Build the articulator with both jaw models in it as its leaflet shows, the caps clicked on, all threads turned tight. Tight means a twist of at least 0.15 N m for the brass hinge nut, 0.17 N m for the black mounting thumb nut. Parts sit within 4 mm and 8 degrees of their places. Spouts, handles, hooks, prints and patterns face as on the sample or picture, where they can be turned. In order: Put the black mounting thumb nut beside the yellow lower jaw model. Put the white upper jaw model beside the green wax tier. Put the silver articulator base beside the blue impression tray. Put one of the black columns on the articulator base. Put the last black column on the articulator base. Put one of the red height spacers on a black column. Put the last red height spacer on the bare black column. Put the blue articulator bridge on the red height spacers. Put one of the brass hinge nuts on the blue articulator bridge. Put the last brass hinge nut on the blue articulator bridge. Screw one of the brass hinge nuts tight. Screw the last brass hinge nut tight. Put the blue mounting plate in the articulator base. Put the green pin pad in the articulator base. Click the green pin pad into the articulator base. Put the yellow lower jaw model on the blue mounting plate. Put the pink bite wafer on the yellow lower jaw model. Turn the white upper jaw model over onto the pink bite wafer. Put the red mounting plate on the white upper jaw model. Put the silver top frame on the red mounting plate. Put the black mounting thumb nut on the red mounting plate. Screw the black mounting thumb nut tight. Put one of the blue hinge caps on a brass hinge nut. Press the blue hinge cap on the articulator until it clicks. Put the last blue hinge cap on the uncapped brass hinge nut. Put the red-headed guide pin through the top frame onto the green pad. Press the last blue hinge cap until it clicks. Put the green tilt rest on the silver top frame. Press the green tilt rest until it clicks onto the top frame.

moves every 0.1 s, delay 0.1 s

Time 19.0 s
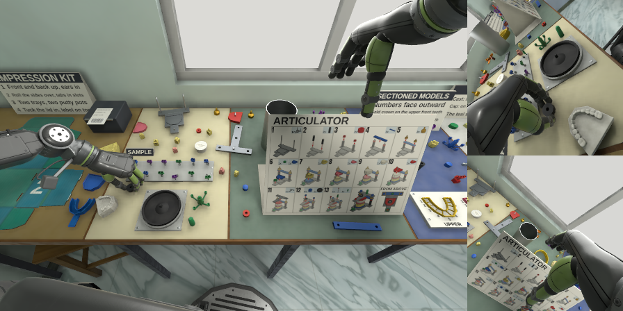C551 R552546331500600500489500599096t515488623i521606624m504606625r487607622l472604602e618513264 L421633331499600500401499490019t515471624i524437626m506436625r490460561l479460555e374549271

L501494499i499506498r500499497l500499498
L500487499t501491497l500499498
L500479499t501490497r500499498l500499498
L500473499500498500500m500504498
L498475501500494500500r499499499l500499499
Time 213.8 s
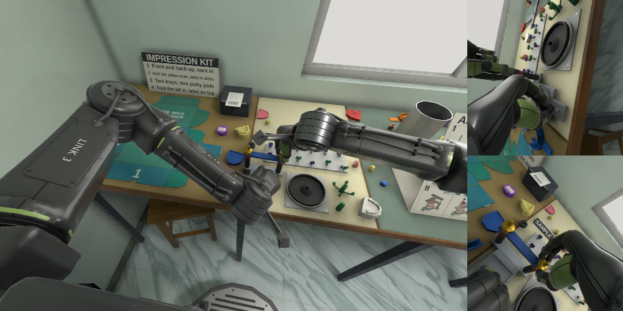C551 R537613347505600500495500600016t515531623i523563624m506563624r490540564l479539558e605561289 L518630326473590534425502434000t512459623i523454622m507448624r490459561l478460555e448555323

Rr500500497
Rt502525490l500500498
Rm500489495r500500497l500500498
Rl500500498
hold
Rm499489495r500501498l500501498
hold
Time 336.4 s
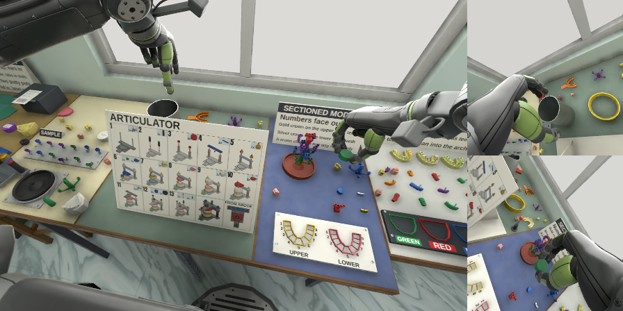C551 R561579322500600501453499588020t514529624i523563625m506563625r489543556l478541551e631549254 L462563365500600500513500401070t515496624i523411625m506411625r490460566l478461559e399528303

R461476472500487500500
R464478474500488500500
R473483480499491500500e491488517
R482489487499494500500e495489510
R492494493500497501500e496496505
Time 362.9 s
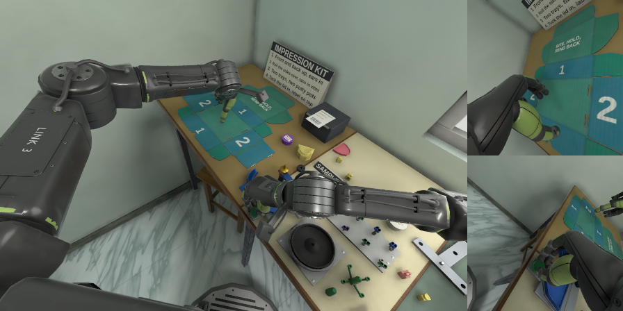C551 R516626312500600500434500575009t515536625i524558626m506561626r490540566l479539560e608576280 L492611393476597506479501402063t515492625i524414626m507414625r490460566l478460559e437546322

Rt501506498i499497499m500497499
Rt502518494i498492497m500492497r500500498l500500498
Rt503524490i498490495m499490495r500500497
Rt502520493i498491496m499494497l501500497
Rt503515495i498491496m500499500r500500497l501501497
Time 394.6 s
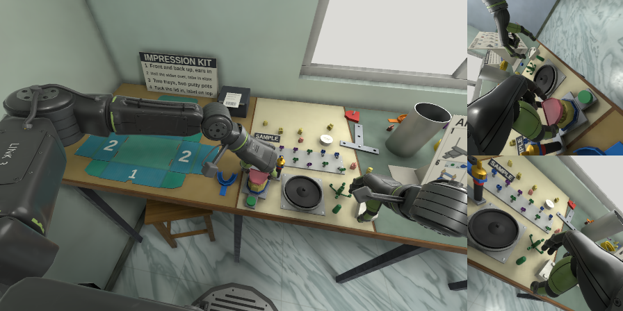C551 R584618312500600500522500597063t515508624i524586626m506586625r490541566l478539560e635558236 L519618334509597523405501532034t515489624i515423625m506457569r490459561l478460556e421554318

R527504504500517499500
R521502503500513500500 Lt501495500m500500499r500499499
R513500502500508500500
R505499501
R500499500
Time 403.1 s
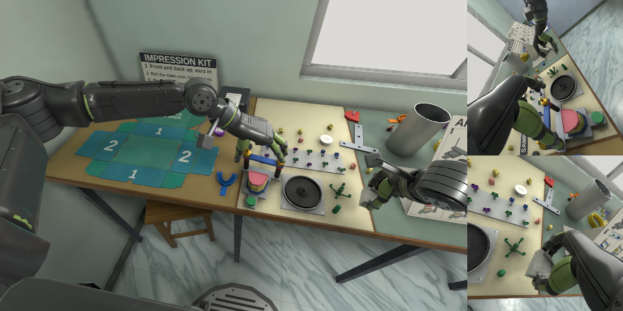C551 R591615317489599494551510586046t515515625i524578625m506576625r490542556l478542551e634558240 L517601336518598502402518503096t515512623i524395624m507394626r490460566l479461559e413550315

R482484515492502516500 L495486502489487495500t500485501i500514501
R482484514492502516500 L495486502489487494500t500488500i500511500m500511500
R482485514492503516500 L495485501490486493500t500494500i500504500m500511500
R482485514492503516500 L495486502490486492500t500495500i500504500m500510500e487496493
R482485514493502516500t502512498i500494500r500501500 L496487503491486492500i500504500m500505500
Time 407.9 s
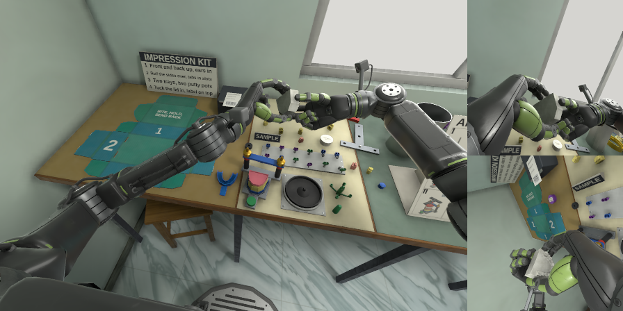C551 R536574356409467475459582539046t515516624i524578626m506576625r490543556l478542551e605576282 L531574355591533526509545411058t515489624i524416626m506417625r490460566l478461560e423600298

Lt500495500i500505500m500505500
hold
Lm500505500
Lt500496500i500505500m500505500
Lt500496500i500505500m500505500
Li500505500m500505500
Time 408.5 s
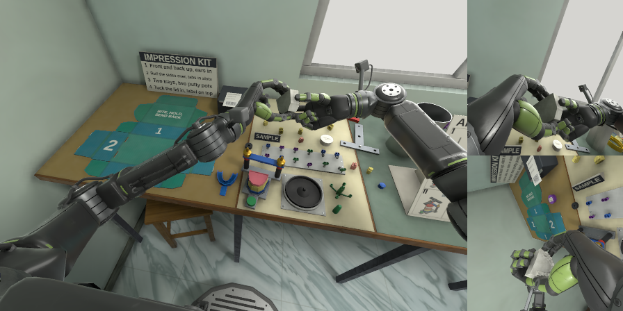C551 R536574356409467475459582539046t515516624i524578626m506576625r490543556l478542551e605576282 L531574355591533526509545411047t515485625i524422626m506423625r490460566l478461560e423600298

Lt500501500i500506500m500501500
Lt500497499i500502499m500501499r500500499
Lt500492499i500503499m500503499r500500498l501500498
Rt502512498 Lt501486498i499504499m500505499r500500497
Lr500500497l501500497
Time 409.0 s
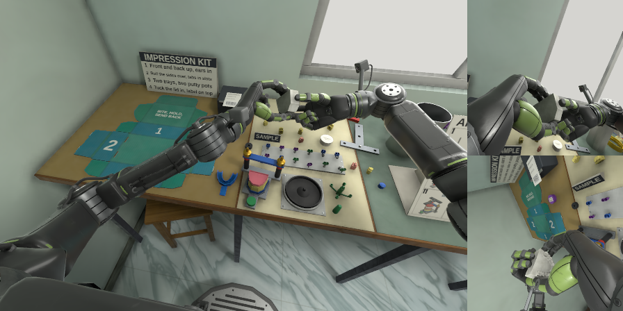C551 R536574356409467475459582539046t514516624i524578626m506576625r490543556l478542551e605576282 L531574355591533526509545411044t515484624i524426625m506425625r490460566l478461560e423600298

Li499506499m500506498r500500497
Lm500507498r500500497l501500497
Li500507499r500500497
Lr500500497l500500498
Rt501509499i499495499m500495499 L499499499r500500497l500500498
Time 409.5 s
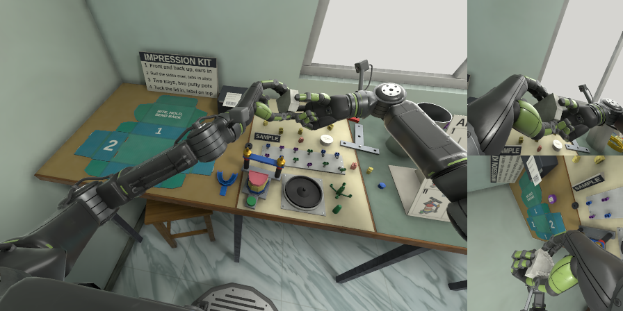C551 R536574356409467475459582539046t515516624i524578626m506576625r490543556l478542551e605576282 L531574355591533526509545411042t515483624i523426625m507425625r490460561l479461555e423600298

Rt500503500i500498500m500498500
Rt500499500i500501500m500501500 Lr500499498l500499498
Rt500497500i500503500m500503500
Rt500495500i500505500m500505500
Rt500494500i500506500m500507500r500498503l500498504 Li499506499r500499499l500499499
Rt500497500i500503500m500505500r500497504l500499503
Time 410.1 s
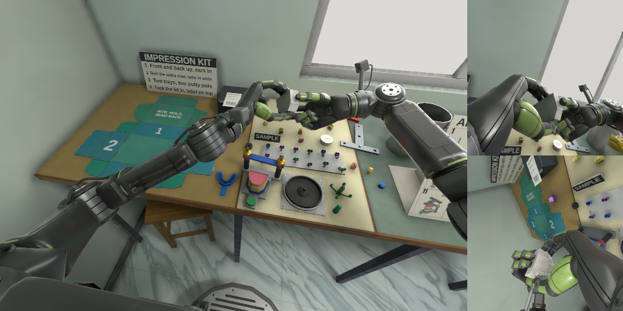C551 R536574356409467475459582539052t515513624i524581626m506579625r490543556l478542551e605576282 L531574355591533526509545411042t515483624i524426625m507426625r490459558l479460552e423600298

Rr500498507l501498506
Lm499506499r499499499l500499499
Rr500500503l500500503
R500499499r500500502l500500502
R504501500r500500502l500500502 L497498498
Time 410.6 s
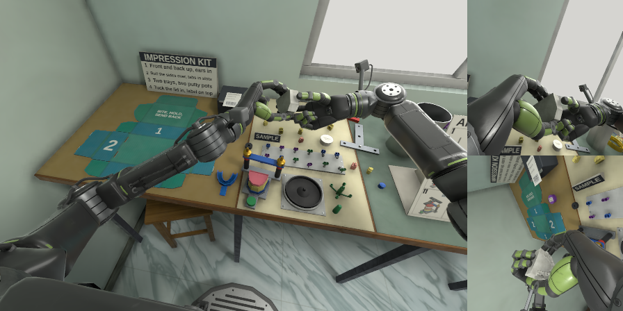C551 R536574356409467475459582539059t515510624i524584626m506584625r490541563l479539557e605576282 L531574355591533526509545411042t515483624i523426625m506426625r490458556l478458551e423600298

R510503501 L494497498
R518505504r500500502 L490495497e489494500
R523507505 L487494495e487493499
R520506505 L489495496e489495498
R513504502 L492497497e493497499
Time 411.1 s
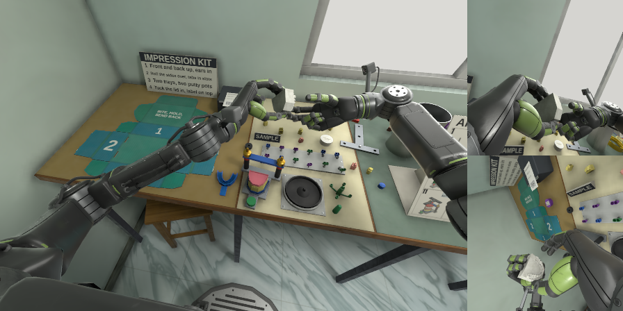C551 R545577359409467475459582539059t515510624i524584626m506584625r490540566l478539559e604575283 L526573354591533526509545411042t515483624i523426625m506426625r490458556l478458551e418598297

R506501500
R502500499
hold
hold
R506497495501500498500 L499501497500500502500
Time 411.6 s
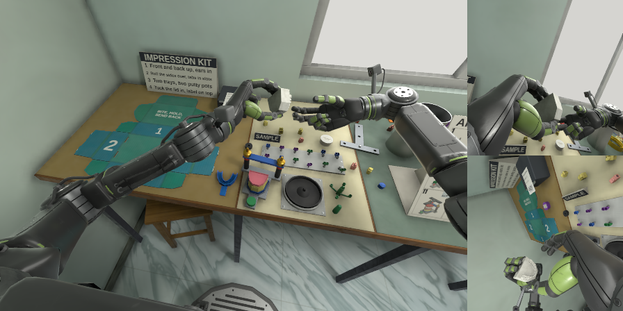C551 R548578359409467475459582539059t515510624i524584626m506584625r490540566l478539559e604575284 L525572354591533526509545411042t515483624i523426625m506426625r490458556l478458551e417597297

R515495489502500494500t500494500i500505500m500506500 L498504495499500506500
R527492481503500489500 L498508492498501511500
R537490474504501485500t500495500 L497512490497501515500
R543488470504501483500 L497514489496501517500
R545487469504501483500 L497515489496501518500
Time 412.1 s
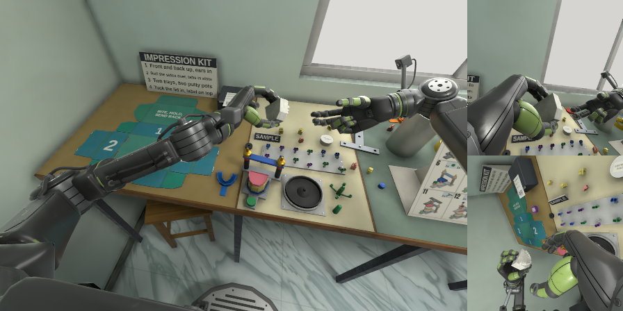C551 R564575349404489475478587545070t515504624i524589626m506590625r490540566l478539559e618568273 L524578350582553522498541409042t515483624i523426625m506426625r490458556l478458551e413590301

R545488470505500483500 L497516489496501519500e499478514
R545489472505500482500 L496516489497501519500e502478514
R545491474504501482500 L496516490497502518500e505483512
R547493476504501482500 L496516490496502518500t499488498r500499499e509487511
R548495479505500482500 L497515489496501518500e512487512
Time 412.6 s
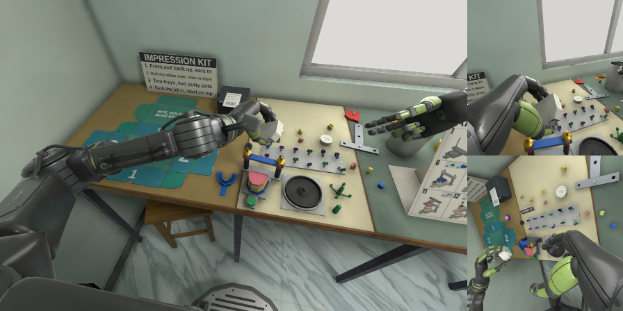C551 R587572336405520477505586551070t515504624i524589626m506590625r490540566l478539559e627559260 L522588345562577516484532407042t515483624i523426625m506426625r490458556l478458551e414581307

R549497481505500482500 L498516489496501519500
R549500482504501482500 L498516489496501519500
R549502484504501482500 L497516489496501518500
R548504485504501482500 L497517489497501518500
R548504485504501482500e505489486 L497517489497501518500
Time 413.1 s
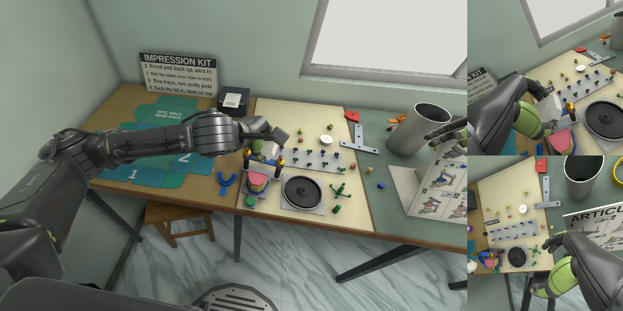C551 R615574327417552482534574558070t515504624i524589626m506590625r490540566l478539559e632553250 L520598339532594508474517405042t514483624i523426625m506426625r490457556l478458551e422576313

R548505484504500481500e504492486 L498517490496501518500
R549505484504501481500e504495488 L498517490496501517500t502488498
R548506485503501482500e503496487 L498518492497501514500
R548505485504501482500 L498518494498501510500
R547505485504501481500 L498515496499501505500
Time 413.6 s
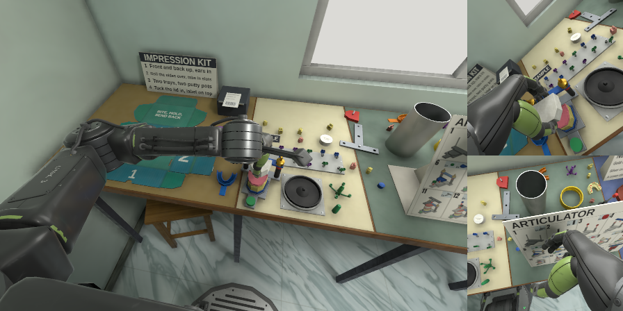C551 R647578319442581488559552562070t515504624i524589626m506590625r490540566l478539559e634548240 L518609333501600500468501405042t515483624i523426625m506426625r490457556l478458551e433574318

R547505485504501481500 L498510498
R547505485503501482500
R548506485503501482500 L499500500
R548507485504501481500
R547507485504501481500
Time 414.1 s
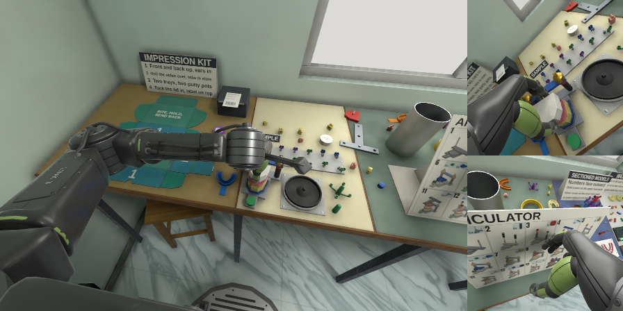C551 R673582312469595494572527564070t515504624i524589626m506590625r490540566l478539559e635548235 L518613333500600500468500405042t515483624i523426625m506426625r490457556l478458551e434575317

R546506485503501482500
R542505486503501483500
R531504490503501487500
R519502494502501492500
R508500497501500496500
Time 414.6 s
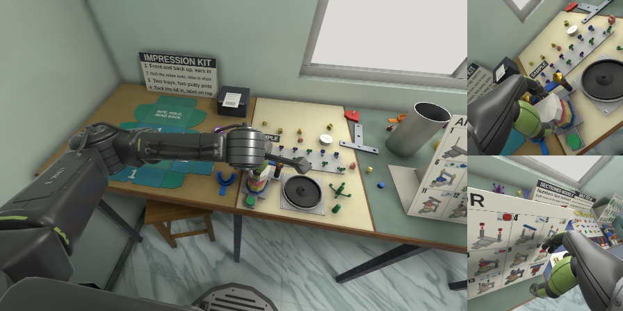C551 R697586306499600500577501563070t515504624i524589626m506590625r490540566l478539559e635549228 L518612333500600500468500405042t515483624i523426625m506426625r490457556l478458551e433575317

hold
hold
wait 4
R498498500
hold
hold
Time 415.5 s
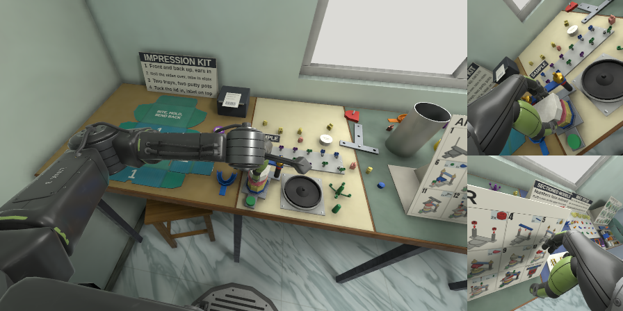C551 R697586306500600500577500563070t515504624i524589626m506590625r490540566l478539559e635549228 L518613333500600500468500405042t515483624i523426625m506426625r490457556l478458551e433575317

hold
L499500499500499500500
L498501498500498500500
L498502498500498500500
L499503499
L499503500e502497501
L499503499e501498501
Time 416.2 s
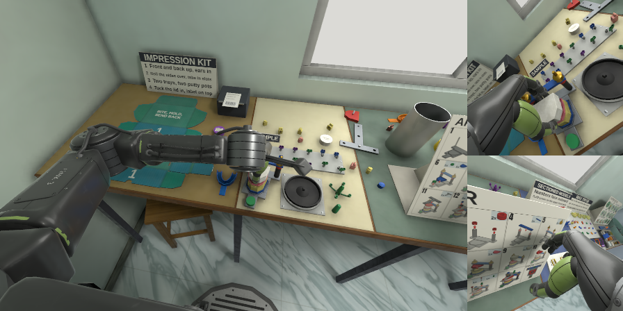C551 R697586306500600500577500563070t515504624i524589626m506590625r490540566l478539559e635549228 L518614333500600500470500405042t515483624i523426625m506426625r490457556l478458551e434576317

L499502499
L499503499
L499502500
hold
L498500499
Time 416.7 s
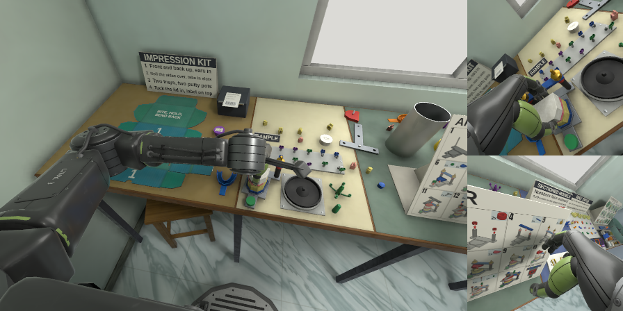C551 R697586306500600500577500563070t515504624i524589626m506590625r490540566l478539559e635549228 L518616333500600500470500405042t515483624i523426625m506426625r490457556l478458551e434576317

hold
Lt500488498m501507498
hold
hold
L499499500
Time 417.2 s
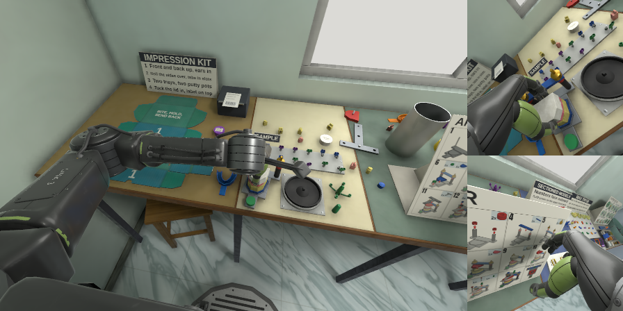C551 R697586306500600500577500563070t515504624i524589626m506590625r490540566l478539559e635549228 L518616333500600500470500405042t515483624i523426625m507426625r490457556l478458551e433576317

hold
L499500500
L499501500
hold
L499499499
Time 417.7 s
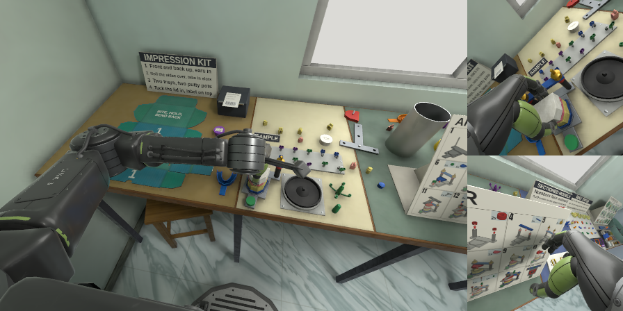C551 R697586306500600500577500563070t515504624i524589626m506590625r490540566l478539559e635549228 L518616333500600500470500405042t515483624i524426625m507426625r490457556l478458551e433576317

hold
hold
hold
L498499499
hold
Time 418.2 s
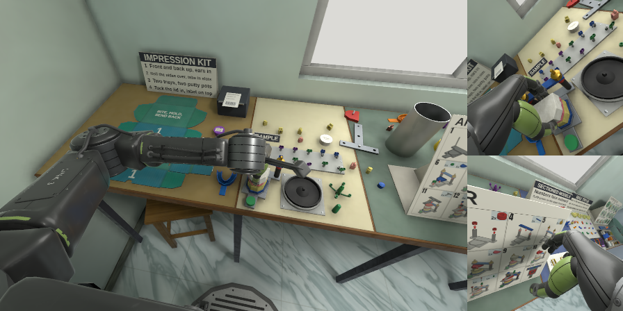C551 R697586306500600500577500563070t515504624i524589626m506590625r490540566l478539559e635549228 L518616333500600500470500405042t515483624i524426625m507426625r490457556l478458551e434576317

Lt501490499i499505499m499506498
Lt501496500i500502500m500502500
Lt500501500i500499500m500499500
Lt500502500i500497500m501497500
Lt500504500i500496500m500496500
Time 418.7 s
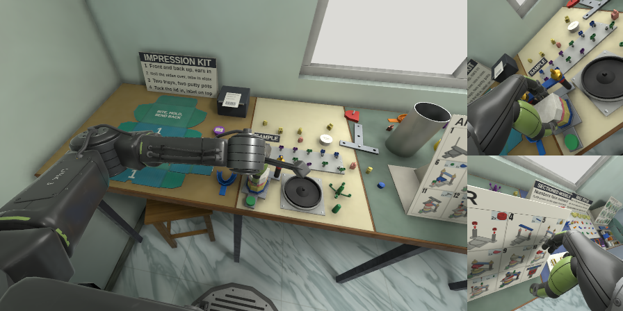C551 R697586306500600500577500563070t515504624i524589626m506590625r490540566l478539559e635549228 L518616333500600500470500405045t515485624i524425625m507424626r490457556l478458551e433576317

hold
Lt500501500i500497500m500497500r500501501l500501501
Lm500498500r500501502
Lr500501505l501502505
L499495500i500499500m499499500r500501504l501501503
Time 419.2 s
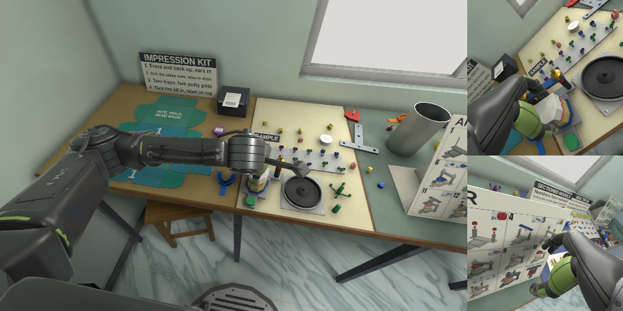C551 R697586306500600500577500563070t515504624i524589626m506590625r490540566l478539559e635549228 L517616333499600500470500405051t515487624i524421625m507420626r490458557l478459552e433576317

L499490499r500501507l501501506
L499484499
L499479499r500501505l500501504
L499480499r500500502
L499485499
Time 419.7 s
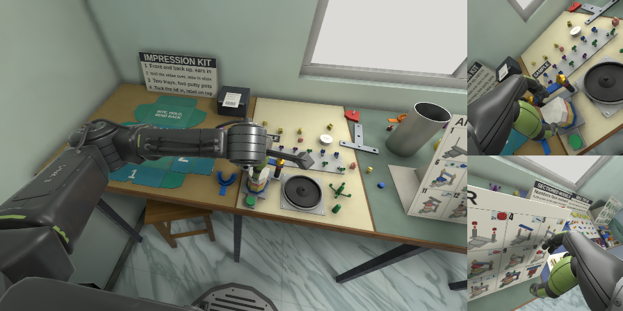C551 R697586306500600500577500563070t515504624i524589626m506590625r490540566l478539559e635549228 L518609333500600500470500404052t515487624i524420625m506420626r490460565l478461559e434573318

L499491499
hold
hold
L499503500t500501500i500499500m500499500
L499507500
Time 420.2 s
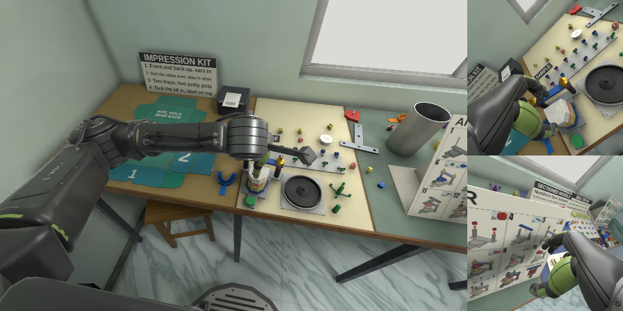C551 R697586306500600500577500563070t515504624i524589626m506590625r490540566l478539559e635549228 L518606333500600500470500405052t515487624i524420625m506420626r490460566l478461559e435571319

L498513499
L498517498i500499500
L498516499
L499513499
L499508499
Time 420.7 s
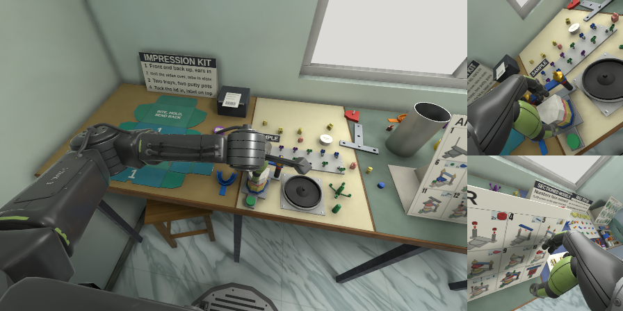C551 R697586306500600500577500563070t515504624i524589626m506590625r490540566l478539559e635549228 L517614333499600500470500405053t515487624i524419625m506419626r490460566l478461559e434575317

L499504499
hold
hold
Lt500495500i500505500m500505500
hold
Lt500495500i500505500m500505500
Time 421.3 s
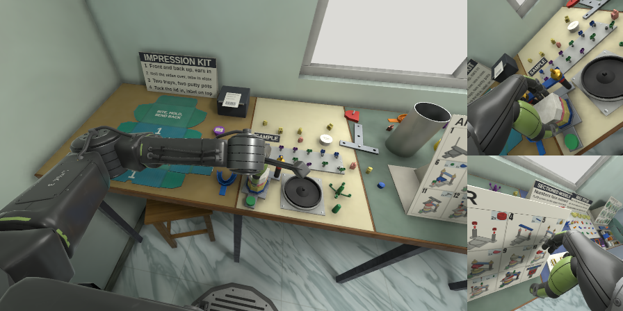C551 R697586306500600500577500563070t515504624i524589626m506590625r490540566l478539559e635549228 L517616333499600500470500405052t515487624i524420625m506419626r490460566l478461559e433577316

Lt500496500i500505500m500505500
Lt500501500i500505500m500506500
Lt500499500i500501500m500501499
Lt501493499i500501500m500501499r500500499l501500499
Lt501487498i500501499m500502498r500500497l501500497
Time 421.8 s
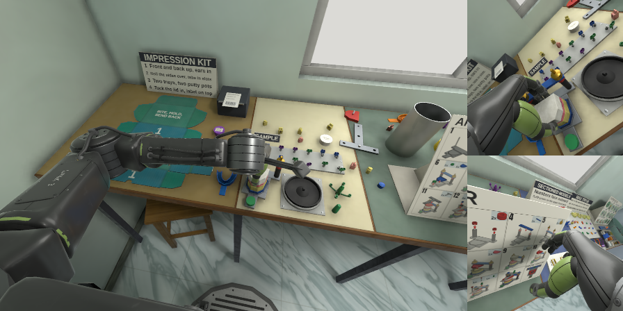C551 R697586306500600500577500563070t515504624i524589626m506590625r490540566l478539559e635549228 L517616333499600500470500405044t515485625i524426625m506426626r490460566l478461559e433577316

Lt501487498i499504499m500505499
Li499506499m500507498r500500497
Lm500507499r500500497l501499498
Ll501499498
Lr500500497l501499498
Ll500500498
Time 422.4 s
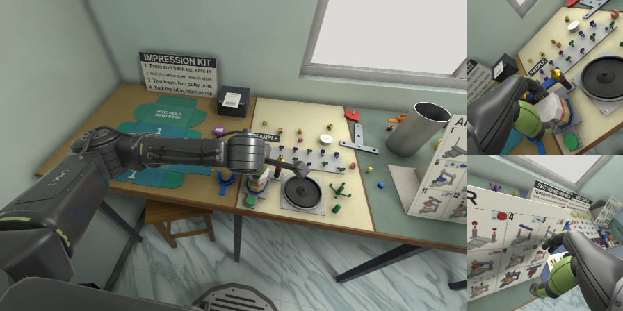C551 R697586306500600500577500563070t515504624i524589626m506590625r490540566l478539559e635549228 L517616333499600500470500405042t515482624i523425625m506425625r490460561l479460555e433577316

L499499499500499500500r500499497l500500498
L498500499500498500500
Lr500499498l500499498
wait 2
Lt500494500i500503500m500503500
Lt499500500i500501500m500501500l500501501
Lt500502500i500498500m500498500r500500501
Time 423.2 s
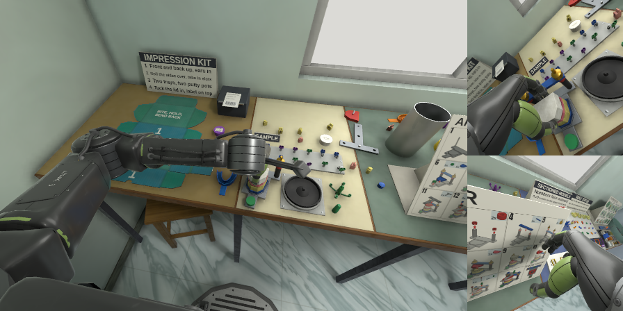C551 R697586306500600500577500563070t515504624i524589626m506590625r490540566l478539559e635549228 L517616333499600500472500404042t515482624i523425625m506425625r490459557l479459551e434577316

Lt500504500i500495500m500496500
Li500496500m500496500
L499499500m500496500
Lr500501504l501501502
Lm500499500l501501505
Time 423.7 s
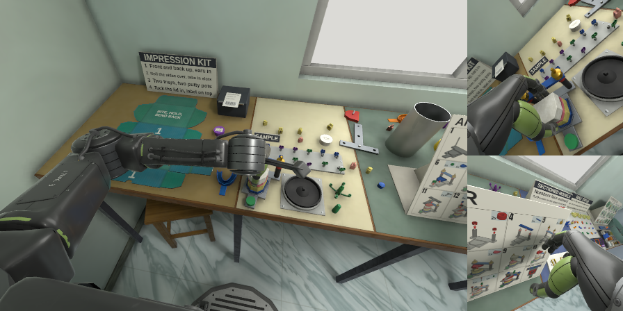C551 R697586306500600500577500563070t515504624i524589626m506590625r490540566l478539559e635549228 L517616333499600500472500404051t515487624i524421625m507420626r490459558l478460552e434577316

Li500499500
Lr500500502
L499496499r500500502l500500502e502495502
L499492499l500500502
L499486499r500500502
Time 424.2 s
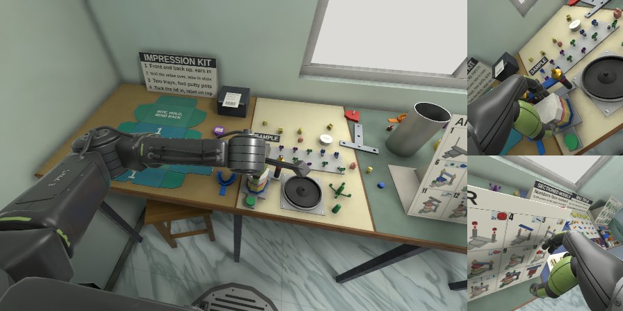C551 R697586306500600500577500563070t515504624i524589626m506590625r490540566l478539559e635549228 L517616333499600500472500404052t515487624i524420625m507419626r491460563l479461557e434576317

L499480499r500500502
L499479499l500500501
L499484498r499500502
L499490499
L499495499
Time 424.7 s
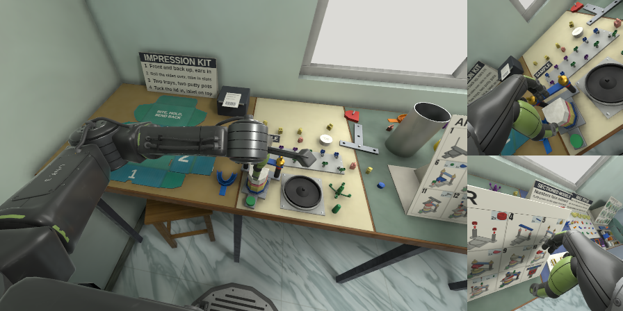C551 R697586306500600500577500563070t515504624i524589626m506590625r490540566l478539559e635549228 L517607333500600500472500404052t515487624i524420625m507419626r490460566l479461560e435572318

hold
hold
hold
R494493500500499500500 L495499500500499498500
R488486501500497500500 L491499500500498495500
R479476503500495500500 L484498500500496490500
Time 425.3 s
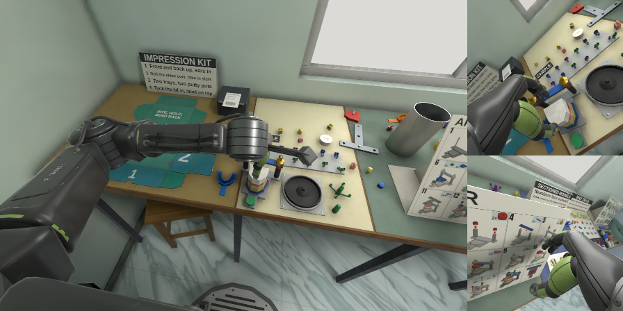C551 R696585306500600500577500564070t515504624i524589626m506590625r490540566l478539559e635549227 L516606333501600500473500404052t515487624i524420625m507419626r490460566l479461560e432573318

R472467504500493500500 L478497500500494487500
R468462505500492500500 L475498501499493485500
R467461506500492500500 L474498501499493484500e459507481
R467463507500492500500 L474498501499492483500e458505478
R470467506500492500500 L475498501499492483500
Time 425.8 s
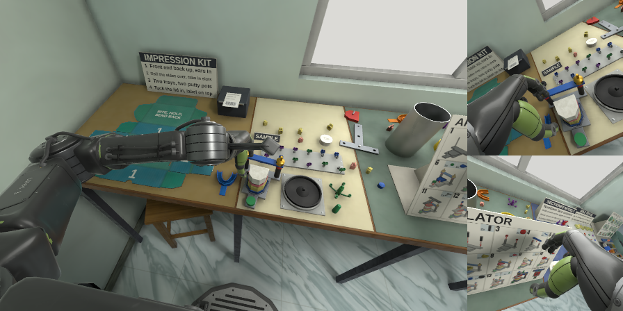C551 R681567309500600500567500574070t515504624i524589626m506590625r490540566l478539559e636547227 L506605334527596501486506401052t515487624i524420625m507419626r490460566l479461560e411577308

R477478504500494500500 L475498501499493484500
R484491502500496500500 L475498500499493484500
R491500501 L475498500499493484500
R496504500500499501500 L475498501500492484500
R498504499 L475499501500492484500
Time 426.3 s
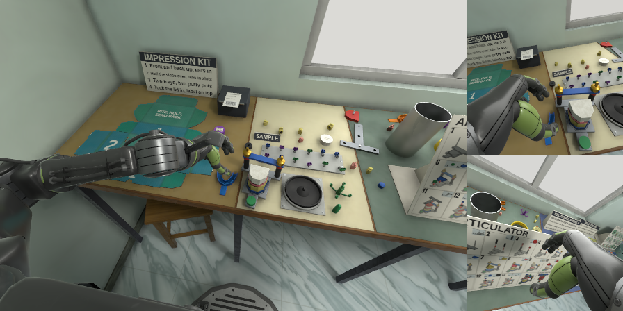C551 R672560311500600500561500579070t515504624i524589626m506590625r490540566l478539559e636546228 L493604335554584506502507400052t515487624i524420625m507419626r490460566l479461560e391577290

R499501499 L474499500499493484500
L474499500499493484500
L475499500499492484500
L477499500499492484500
L478500500499493486500
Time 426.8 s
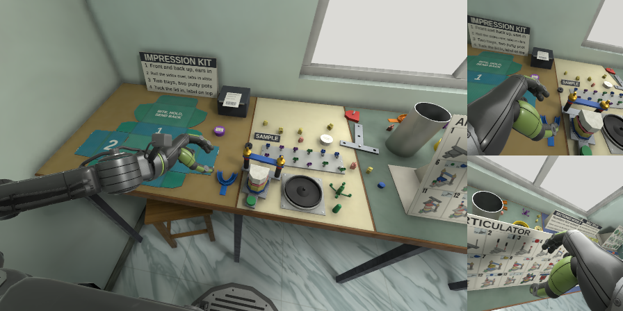C551 R672561312499600500561500580070t515504624i524589626m506590625r490540566l478539559e636546228 L482603336573566515516504401052t515487624i524420625m507419626r490460566l479461560e380572276

L483500500500495490500
L490499500500497493500
L495499500
hold
hold
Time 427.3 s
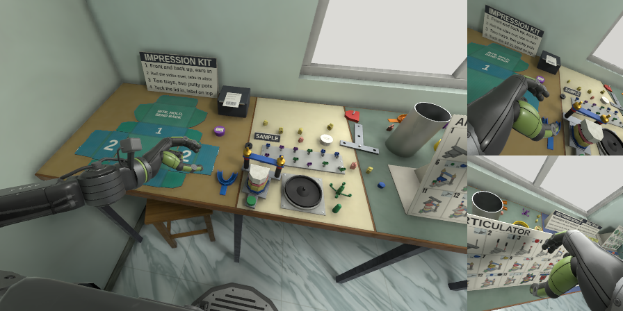C551 R672561312499600500561500579070t515504624i524589626m506590625r490540566l478539559e636546228 L475603336582553520524500403052t515487624i524420625m507419626r490460566l479461560e375567268

hold
B501500503
B505501513
B511502528
B516503543
B521504554
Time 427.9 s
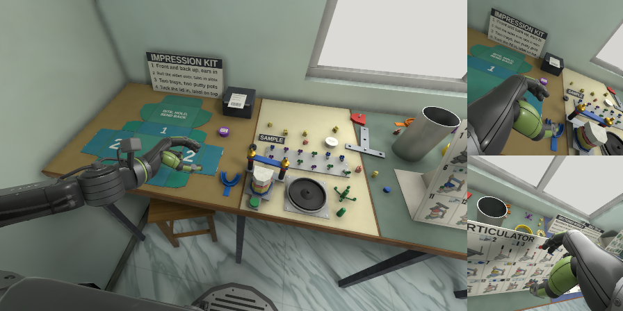C550 R672561312499600501561500579070t515504624i524589626m506590625r490540566l478539559e636546233 L475602336582553521524500403052t515487624i524420625m507419626r490460566l479461560e374567267

B524505563
R499499502500500499500 B526505569
B527505571
B527506571
B526506568
